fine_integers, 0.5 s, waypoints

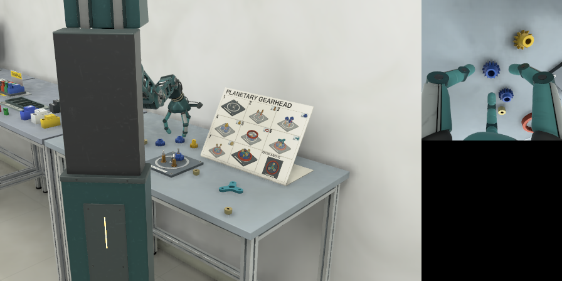R 676 -122 53, 0 0 -100, -87 49 0, 73, tips 0 -44 152, 39 22 153, -39 22 152. Base. Camera -1356 -342 745, 94 4 -34, 4 -100 1
67572,-12176,5323,15804,-27116,14,7255,0,-4435,15241,3863,2230,15252,-3878,2239,15241,0,0,0

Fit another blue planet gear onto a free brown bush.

67594,-12187,5252,15811,-27136,47,7313,0,-4472,15201,3890,2249,15257,-3886,2254,15234,0,0,1
